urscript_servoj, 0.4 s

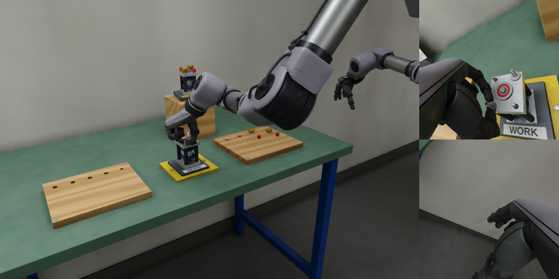R joints 20 0 75 163 55 -172, 612 -203 945, 4 -22 -97, 99 -12 7, 96, tips 15 -12 123, 26 105 124, 5 106 125, -16 106 122, -40 102 103. L joints -13 36 94 4 -57 59, 399 549 948, 0 0 -100, -71 -71 0, 5, tips 16 -31 109, 22 -57 110, 5 -45 63, -12 -43 55, -28 -40 51. Torso joints 644. Base. Camera -519 720 1365, 88 -25 -40, -28 -96 -3
servoj([0.3483, 0.0005, 1.3083, 2.8411, 0.9683, -3.0066]) # right
rq_move(0) # right
set_thumb([0.015, -0.012, 0.123]) # right
set_index([0.026, 0.105, 0.124]) # right
set_middle([0.005, 0.106, 0.125]) # right
set_ring([-0.016, 0.106, 0.122]) # right
set_little([-0.040, 0.102, 0.103]) # right
servoj([-0.2284, 0.6349, 1.6361, 0.0777, -1.0014, 1.0355]) # left
rq_move(242) # left
set_thumb([0.016, -0.031, 0.109]) # left
set_index([0.022, -0.057, 0.110]) # left
set_middle([0.005, -0.045, 0.063]) # left
set_ring([-0.012, -0.043, 0.055]) # left
set_little([-0.028, -0.040, 0.051]) # left
set_torso([0.644])
set_base([0.000, 0.000, 0.0000])

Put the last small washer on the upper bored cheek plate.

rq_move(232) # left
set_thumb([0.015, -0.029, 0.109]) # left
set_index([0.022, -0.060, 0.110]) # left
set_little([-0.027, -0.040, 0.051]) # left
